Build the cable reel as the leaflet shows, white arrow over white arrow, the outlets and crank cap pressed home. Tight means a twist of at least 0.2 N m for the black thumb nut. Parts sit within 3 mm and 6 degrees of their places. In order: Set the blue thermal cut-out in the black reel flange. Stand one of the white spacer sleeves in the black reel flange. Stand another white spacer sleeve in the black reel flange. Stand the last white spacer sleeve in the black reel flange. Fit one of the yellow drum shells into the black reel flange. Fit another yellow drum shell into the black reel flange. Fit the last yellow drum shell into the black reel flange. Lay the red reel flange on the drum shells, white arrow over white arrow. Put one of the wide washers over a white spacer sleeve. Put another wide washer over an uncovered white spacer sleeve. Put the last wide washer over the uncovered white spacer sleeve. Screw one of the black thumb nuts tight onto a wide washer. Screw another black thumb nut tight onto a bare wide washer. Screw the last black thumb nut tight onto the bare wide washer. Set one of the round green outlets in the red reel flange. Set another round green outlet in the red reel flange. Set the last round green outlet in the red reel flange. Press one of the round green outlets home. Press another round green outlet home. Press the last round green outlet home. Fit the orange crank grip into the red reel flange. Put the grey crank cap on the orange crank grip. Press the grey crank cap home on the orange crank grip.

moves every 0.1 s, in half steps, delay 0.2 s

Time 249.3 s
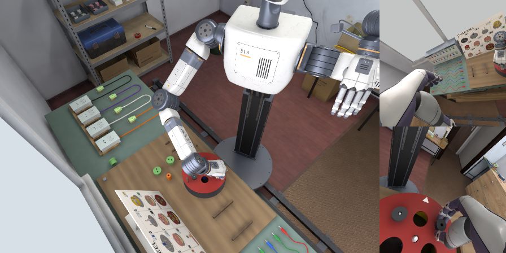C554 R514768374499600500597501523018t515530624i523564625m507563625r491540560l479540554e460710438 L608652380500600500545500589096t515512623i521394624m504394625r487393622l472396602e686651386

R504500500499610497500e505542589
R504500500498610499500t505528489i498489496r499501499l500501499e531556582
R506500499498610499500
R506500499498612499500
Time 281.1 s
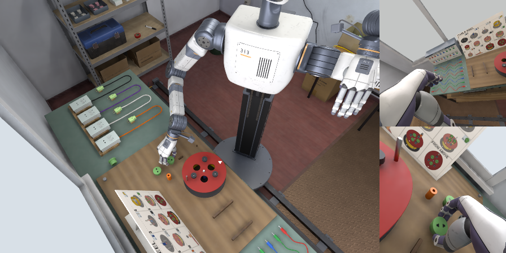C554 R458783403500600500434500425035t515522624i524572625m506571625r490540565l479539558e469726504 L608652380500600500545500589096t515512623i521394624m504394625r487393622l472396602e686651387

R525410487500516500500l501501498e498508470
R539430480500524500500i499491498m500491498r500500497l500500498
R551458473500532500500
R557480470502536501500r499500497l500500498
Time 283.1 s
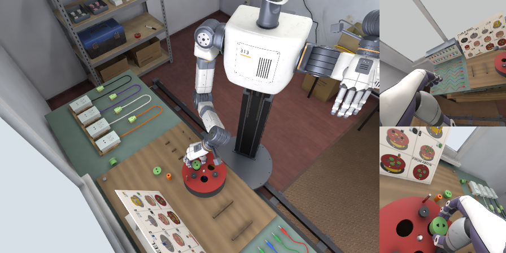C554 R492763385500600501400500493034t515522624i524571625m507571625r490542556l478542551e502741465 L608652380500600500545500589096t515512623i521394624m504394625r487393622l472396602e686651386

R502506501
R500508500
R500510500
R500510500
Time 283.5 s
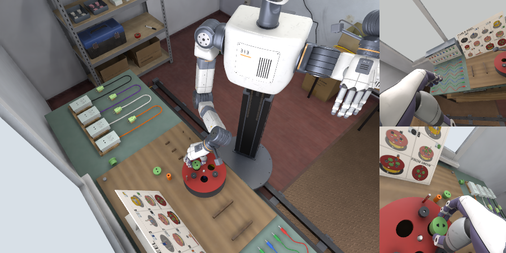C554 R492764385498600500400498494034t515522624i524571625m507571625r490542556l478542551e503741465 L608652380500600500545500589096t515512623i521394624m504394625r487393622l472396602e686651386

R500510500
R500510500
R500512500
R500510500
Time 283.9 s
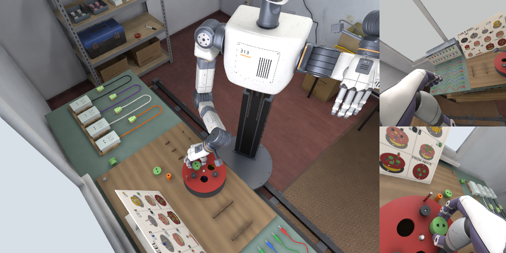C554 R492766385498600500400498494034t515522624i524571625m507571625r490542556l478542551e503741466 L608652380500600500545500589096t515512623i521394624m504394625r487393622l472396602e686651386

R500510500
R500510500
hold
hold
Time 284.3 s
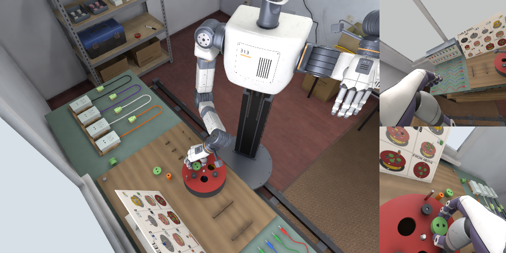C554 R492768385498600500400498494034t515522624i524571625m507571625r490542556l478542551e503741466 L608652380500600500545500589096t515512623i521394624m504394625r487393622l472396602e686651386

hold
Rt501508499i500496500m500495499
Rt501500500i500499500m500499500
Rt500498500i500502500m500502500
R498494499t500496500i500504500m500504500
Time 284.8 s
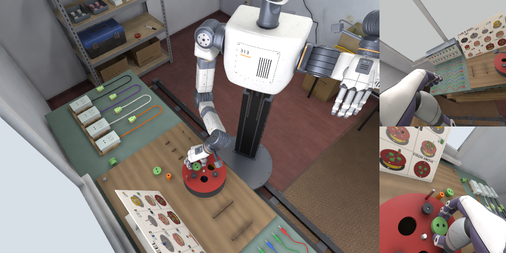C554 R492769385498600500400498494034t515522624i524571625m507571625r490542556l478542551e503741466 L608652380500600500545500589096t515512623i521394624m504394625r487393622l472396602e686651386

R488472500500502500500t499495500i500506500m500507500r500499502l500499501
R471452501500506500500t499497500i500503500m500504500r500497503l500499504
R437468502500510500500t500495500i500506500m500506500r500499506l500499503e468494491
R404498505501514498500t500496500r500500504l501499505e455494500
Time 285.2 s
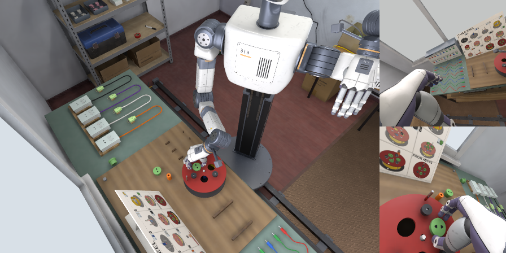C554 R492767385498600500400498495043t515518624i524575626m507575626r490542557l478541551e503741466 L608652380500600500545500589096t515512623i521394624m504394625r487393622l472396602e686651386

R387518506501516498500r500499503l501499504e454492506
R387522506499516497500r500500502l501499504e459492505
R387522506498516499500r500500502l500500502e458490502
R391522506500516500500r500500502e459490497
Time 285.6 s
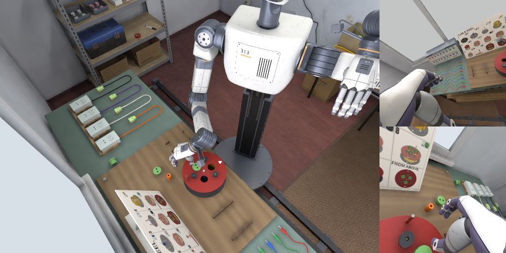C554 R474764386499600501400499504053t515513624i524581626m507581626r490540562l479540557e495739465 L608652380500600500545500589096t515512623i521394624m504394625r487393622l472396602e686651386

R397524505500516500500r500500502l500500501e463488495
R404530505500514500500
R436540504500508500500
R470548502500504500500
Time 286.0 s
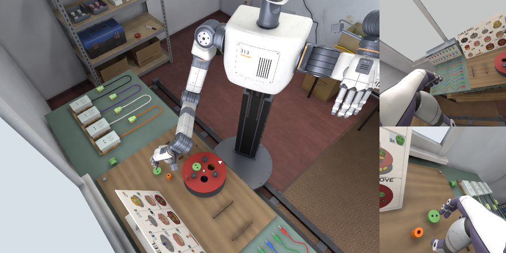C554 R451769387500600501401500516054t515512624i524581626m507581626r490540565l479539559e486737465 L608652380500600500545500589096t515512623i521394624m504394625r487393622l472396602e686651386

R493532500
R501512498
hold
hold
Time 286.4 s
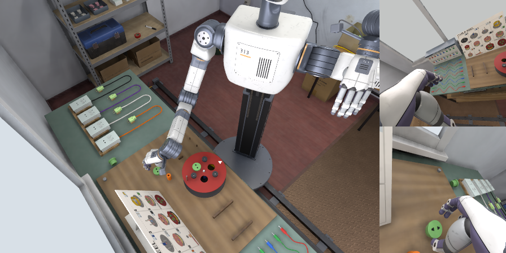C554 R442777388500600501402500520054t515512624i524581626m507581626r490540566l479539560e484736464 L608652380500600500545500589096t515512623i521394624m504394625r487393622l472396602e686651386

R503508502500502500500
R503518502t500505500i499495500m500494500
R504524500499502502500
R503524499t500505500i500495500m500494500
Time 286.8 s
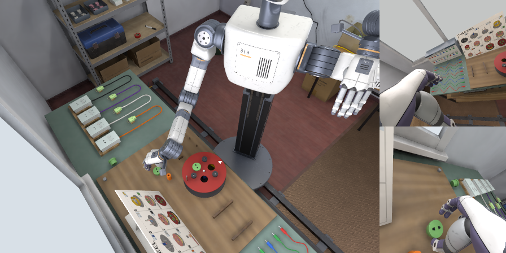C554 R442778388500600501402500520054t515512624i524581626m507581626r490540566l479539560e485736464 L608652380500600500545500589096t515512623i521394624m504394625r487393622l472396602e686651386

R500518500t500504500i500495500m500494500
Rt500504500i500494500m500494500
Rt500504500i500494500m500494500
Rt500499500i500494500m500499500
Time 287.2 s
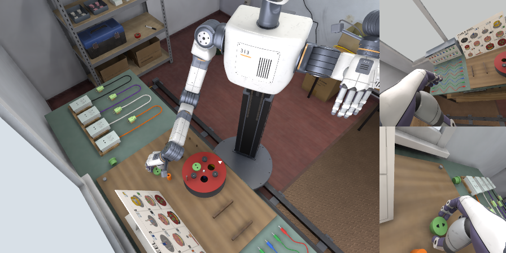C554 R443783388499600500402499521041t515518624i524575626m507573626r490540566l479539560e486737464 L608652380500600500545500589096t515512623i521394624m504394625r487393622l472396602e686651386

Rt500501500i500499500m500498499
Rt500509499i500497499m500496498r500500499l500500499
Rt501516497i499495498m499493497r500500497l501500497
R500496500t501514497m499494498
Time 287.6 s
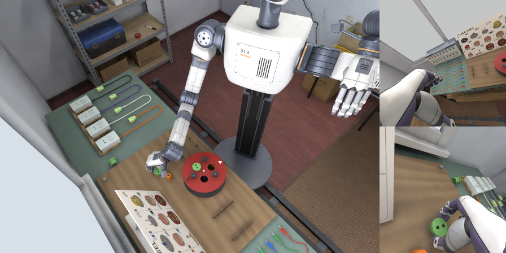C554 R442783388499600500402499521037t515518625i524570626m507570626r490540566l479539560e486737464 L608652380500600500545500589096t515512623i521394624m504394625r487393622l472396602e686651386

R500468500t501514497i499494498m500493498r500500497l501500497
R502434501500498500500i499493499r500500497
R507412500500490500500m500492498r500500497l500500498e478494505
R516410501501478498500t501515497r500500497l500500498
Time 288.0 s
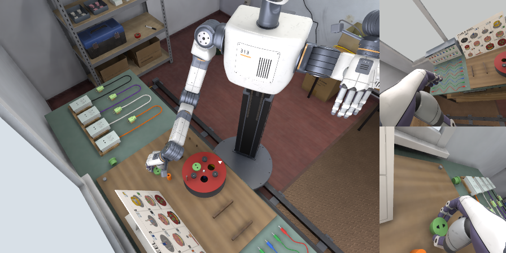C554 R443780388499600500402499521034t515520624i523570625m506569625r490540562l479539557e486737464 L608652380500600500545500589096t515512623i521394624m504394625r487393622l472396602e686651386

R524436499501468498500t501516496i499492498m500491497r500500497l500500498
R527470498500464500500t501518496i499491498m500490497r500501498l500501498
R529492499500462500500l500501498
R530496498500460500500r499501499
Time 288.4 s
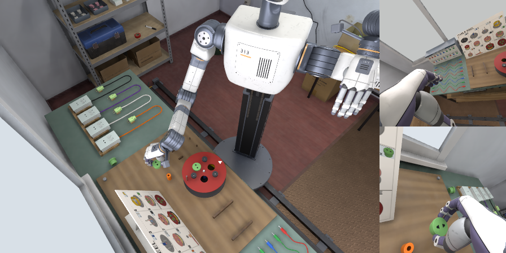C554 R446763388500600500400500507034t515521624i523570625m506569625r491540559l479539554e482736466 L608652380500600500545500589096t515512623i521394624m504394625r487393622l472396602e686651386

R530496498500460500500r499501499l500501499
R529498499500460500500
R529498499499460497500e477492535
R529498499499460497500r500502499l500501499
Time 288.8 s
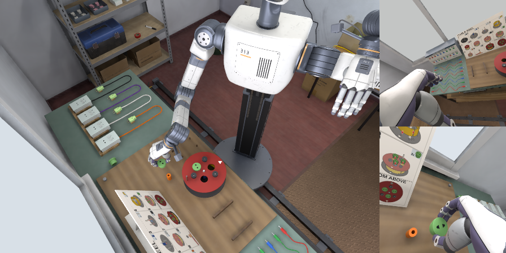C554 R452762387499600500402499479034t515520624i524569625m507569625r490541557l479541552e480736473 L608652380500600500545500589096t515512623i521394624m504394625r487393622l472396602e686651386

R527496498500460500500
R529498499500460500500
R530496498500460500500
R529496499500462500500
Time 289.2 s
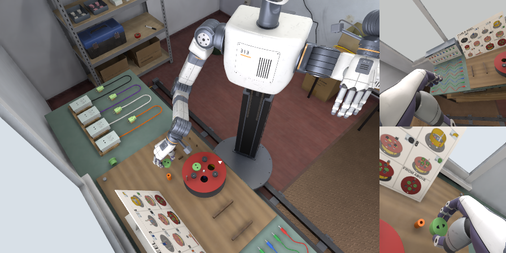C554 R458761387500600500413500451034t515520624i524569625m507569625r490543556l478542551e475734480 L608652380500600500545500589096t515512623i521394624m504394625r487393622l472396602e686651386

R529498499500462500500
R529498499498460499500
R527498498498460499500
R527496498500460500500
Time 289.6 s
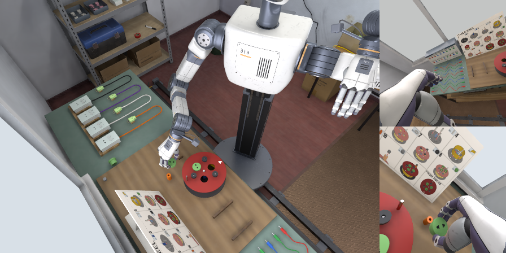C554 R464761387499600500430500428034t515520624i524569625m507569625r490543556l478542551e471732485 L608652380500600500545500589096t515512623i521394624m504394625r487393622l472396602e686651386

R529496499501460498500
R529496499501460498500
R529498499500460500500
R528496497498462499500
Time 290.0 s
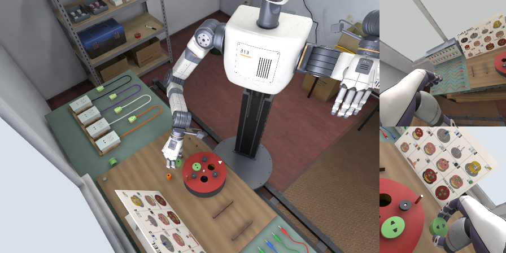C554 R470760387500600500455500411034t515520624i524569625m507569625r490543556l478542551e466728489 L608652380500600500545500589096t515512623i521394624m504394625r487393622l472396602e686651386

R530496498498460499500
R529496499500460500500
R529498499500460500500
R527498498501460498500
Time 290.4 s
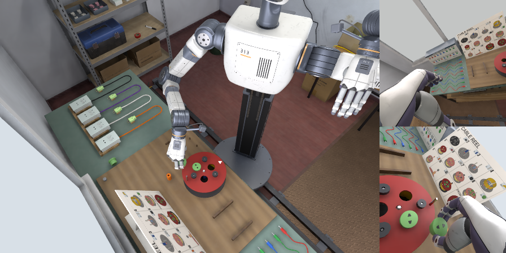C554 R476759386500600500482500402034t515520624i524569625m507569625r490543556l478542551e460725490 L608652380500600500545500589096t515512623i521394624m504394625r487393622l472396602e686651386

R527498498501462498500
R527496498500462500500
R529496499500460500500
R529496499498460499500
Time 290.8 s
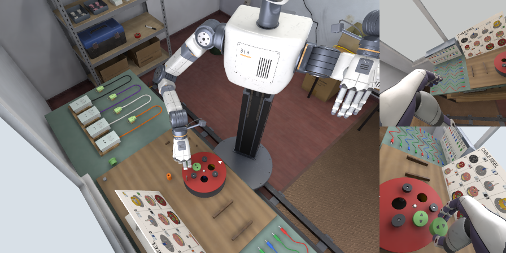C554 R482759386500600500511500401034t515520624i524569625m507569625r490543556l478542551e455720488 L608652380500600500545500589096t515512623i521394624m504394625r487393622l472396602e686651386

R529498499501460498500
R530498498501462498500
R530496498500462500500
R530496498498460499500
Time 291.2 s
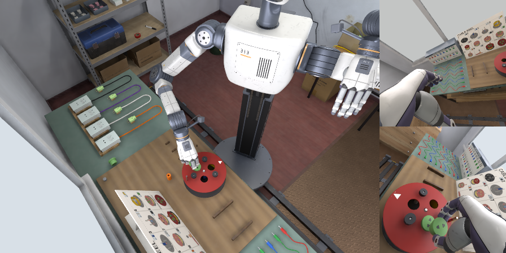C554 R489758386500600500540500408034t515520624i524569625m507569625r490543556l478542551e452717485 L608652380500600500545500589096t515512623i521394624m504394625r487393622l472396602e686651386

R529498499501460498500
R529498499500460500500t502518496
R529496499500460500500
R529496499500460500500
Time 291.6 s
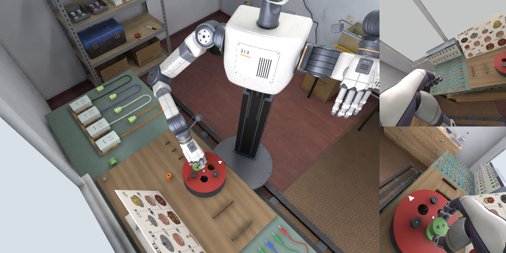C554 R495758386500600500565500424034t515520624i524569625m507569625r490543556l478542551e450716479 L608652380500600500545500589096t515512623i521394624m504394625r487393622l472396602e686651386

R530496498500460500500
R529498499501462498500
R527496498501462498500
R527498498500462500500
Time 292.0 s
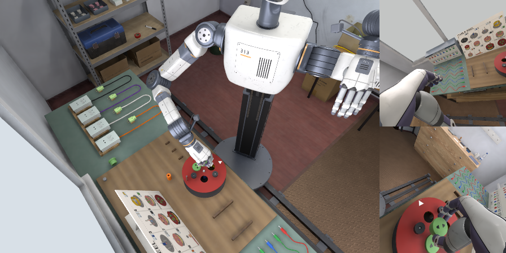C554 R501757386500600500584500446034t515520624i524569625m507569625r490543556l478542551e450715472 L608652380500600500545500589096t515512623i521394624m504394625r487393622l472396602e686651386

R527500498500462500500
R527506498500464500500
R519526500500476500500
R510544499500488500500
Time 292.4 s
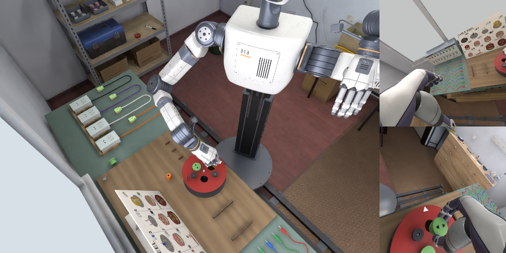C554 R507757385500600500596500472034t515520624i524569625m507569625r490543556l478542551e452715463 L608652380500600500545500589096t515512623i521394624m504394625r487393622l472396602e686651386

R502534501
hold
R500500500500500500500
hold
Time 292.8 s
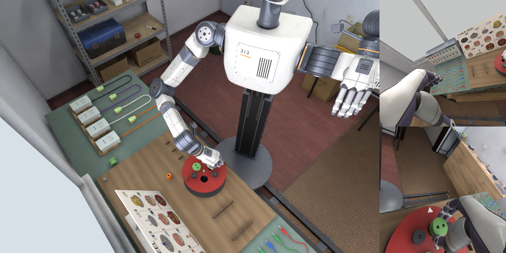C554 R510763385500600500599500483034t515520624i524569625m507569625r490543556l478542551e454717461 L608652380500600500545500589096t515512623i521394624m504394625r487393622l472396602e686651386

hold
R501500498500502500500
R500502496
R500504496
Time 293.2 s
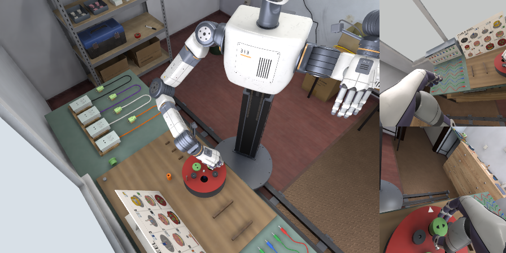C554 R510763385500600500599500483034t515520624i524569625m507569625r490543556l478542551e454717461 L608652380500600500545500589096t515512623i521394624m504394625r487393622l472396602e686651386

R501508498
R500510500
R500510500
R500510500
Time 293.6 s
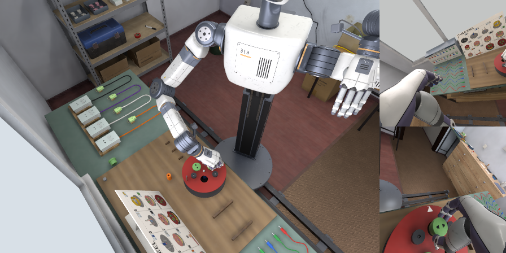C554 R510764385500600500598500483034t515520624i524569625m507569625r490543556l478542551e455717460 L608652380500600500545500589096t515512623i521394624m504394625r487393622l472396602e686651386

R500510500
R500510500
R500510500
R500510500
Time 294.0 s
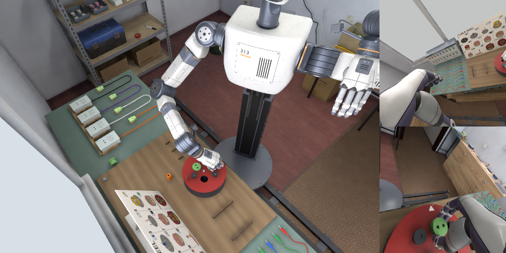C554 R510766385500600500598500483034t515520624i524569625m507569625r490543556l478542551e455718460 L608652380500600500545500589096t515512623i521394624m504394625r487393622l472396602e686651386

R500510500
hold
hold
hold
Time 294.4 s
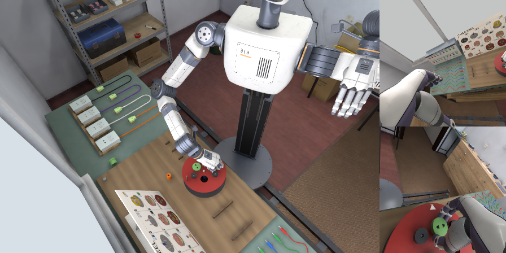C554 R510768384500600500598500483034t515520624i524569625m507569625r490543556l478542551e456719461 L608652380500600500545500589096t515512623i521394624m504394625r487393622l472396602e686651386

Rt501509499i500496499m500495499
R500498500t500501500i500499500m500499500
Rt500498500i500502500m500502500
R500496500t500496500i500504500m500504500
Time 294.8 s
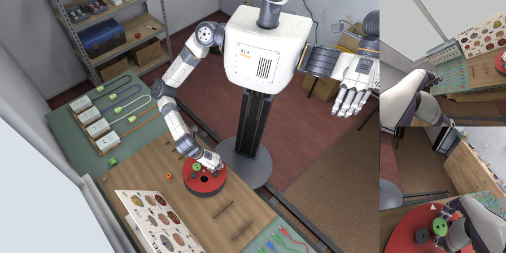C554 R510769384500600500598500483035t515520624i524570625m507569626r490543556l478542551e456719461 L608652380500600500545500589096t515512623i521394624m504394625r487393622l472396602e686651386

R500482500t500495500i500508500m500509500r500499502l500499501
R500468500t500497500r500497503l501498505
R498464499t500499500m500504500r500498506l500499503
R498468499t500501500i500501500m500500499r500499504l501498503
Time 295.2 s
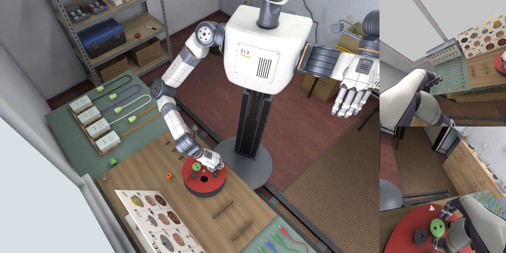C554 R510766384500600500598500483046t515515624i524576626m507576626r490542557l478541552e455718460 L608652380500600500545500589096t515512623i521394624m504394625r487393622l472396602e686651386

R500480500l501498503
Rr500500502
Rr500500502
R500500500r500500502l500500502
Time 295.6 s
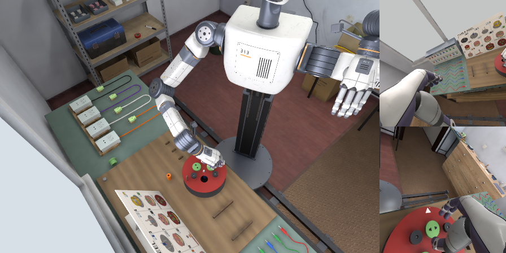C554 R510761384500600500598500483047t515515624i524578626m507578625r490540562l479539556e454716460 L608652380500600500545500589096t515512623i521394624m504394625r487393622l472396602e686651386

Rr500500502
Rt500497501i499504501m499496499
Rt500489501i497513501m498480488l500501501
Rt500480500i495521500m499468468
Rt500477498i494521497m500474459r500500501
Ri494513497m501488469
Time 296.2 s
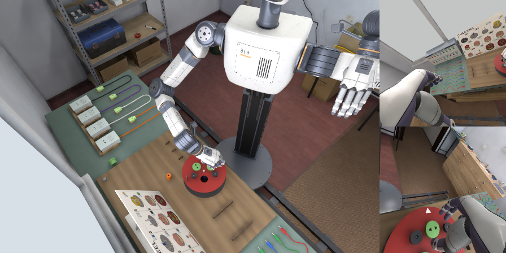C554 R510761384500600500598500483050t515511625i523584627m505569621r490540565l479539559e454716460 L608652380500600500545500589096t515512623i521394624m504394625r487393622l472396602e686651386

Rt500492498m501498483
Rm501500492
hold
hold
